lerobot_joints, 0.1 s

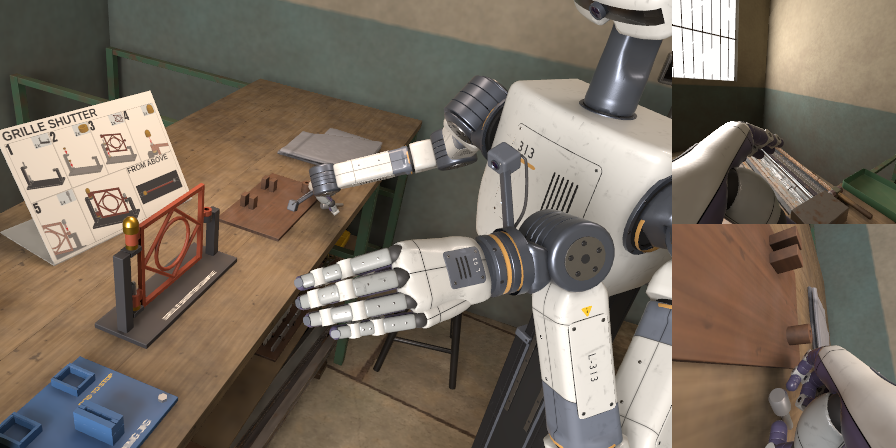R joints 133 141 -147 89 1 -82 66, 36 -720 7, -59 -8 -81, 0 -100 10, 21, tips 17 22 106, 17 72 108, 6 43 74, -10 41 66, -22 39 60. L joints 38 20 -13 135 18 -86 65, 552 128 471, 57 -58 -58, -82 -38 -42, 96, tips 15 12 123, 21 -106 124, 4 -106 125, -13 -107 122, -28 -104 102. Torso joints 846. Camera 818 504 811, -48 -72 -51, -87 48 14
{"right_j1.pos": 132.6, "right_j2.pos": 141.2, "right_j3.pos": -146.6, "right_j4.pos": 88.9, "right_j5.pos": 1.2, "right_j6.pos": -81.9, "right_j7.pos": 66.4, "right_grip.pos": 22, "right_thumb_x.pos": 16.8, "right_thumb_y.pos": 21.8, "right_thumb_z.pos": 106.0, "right_index_x.pos": 16.7, "right_index_y.pos": 71.8, "right_index_z.pos": 107.6, "right_middle_x.pos": 6.4, "right_middle_y.pos": 43.3, "right_middle_z.pos": 74.2, "right_ring_x.pos": -9.9, "right_ring_y.pos": 40.7, "right_ring_z.pos": 65.8, "right_little_x.pos": -21.5, "right_little_y.pos": 39.1, "right_little_z.pos": 59.6, "left_j1.pos": 37.7, "left_j2.pos": 19.7, "left_j3.pos": -13.3, "left_j4.pos": 135.1, "left_j5.pos": 18.5, "left_j6.pos": -86.4, "left_j7.pos": 65.1, "left_grip.pos": 100, "left_thumb_x.pos": 15.0, "left_thumb_y.pos": 12.0, "left_thumb_z.pos": 123.1, "left_index_x.pos": 21.1, "left_index_y.pos": -105.6, "left_index_z.pos": 124.2, "left_middle_x.pos": 4.0, "left_middle_y.pos": -106.2, "left_middle_z.pos": 125.3, "left_ring_x.pos": -12.6, "left_ring_y.pos": -106.9, "left_ring_z.pos": 121.5, "left_little_x.pos": -28.2, "left_little_y.pos": -104.4, "left_little_z.pos": 102.2, "t1.pos": 845.5}

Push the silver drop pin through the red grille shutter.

{"right_j1.pos": 138.2, "right_j2.pos": 143.3, "right_j3.pos": -146.8, "right_j4.pos": 87.0, "right_j5.pos": -5.0, "right_j6.pos": -85.6, "right_j7.pos": 62.6, "right_grip.pos": 22, "right_thumb_x.pos": 16.7, "right_thumb_y.pos": 21.7, "right_thumb_z.pos": 106.1, "right_index_x.pos": 16.7, "right_index_y.pos": 72.0, "right_index_z.pos": 107.7, "right_middle_x.pos": 6.5, "right_middle_y.pos": 43.6, "right_middle_z.pos": 73.5, "right_ring_x.pos": -9.9, "right_ring_y.pos": 40.8, "right_ring_z.pos": 65.9, "right_little_x.pos": -21.4, "right_little_y.pos": 39.1, "right_little_z.pos": 59.6, "left_j1.pos": 38.0, "left_j2.pos": 19.7, "left_j3.pos": -13.3, "left_j4.pos": 135.1, "left_j5.pos": 18.6, "left_j6.pos": -86.7, "left_j7.pos": 65.1, "left_grip.pos": 100, "left_thumb_x.pos": 15.0, "left_thumb_y.pos": 12.0, "left_thumb_z.pos": 123.1, "left_index_x.pos": 21.1, "left_index_y.pos": -105.6, "left_index_z.pos": 124.2, "left_middle_x.pos": 4.0, "left_middle_y.pos": -106.2, "left_middle_z.pos": 125.3, "left_ring_x.pos": -12.6, "left_ring_y.pos": -106.9, "left_ring_z.pos": 121.5, "left_little_x.pos": -28.2, "left_little_y.pos": -104.4, "left_little_z.pos": 102.2, "t1.pos": 843.9}
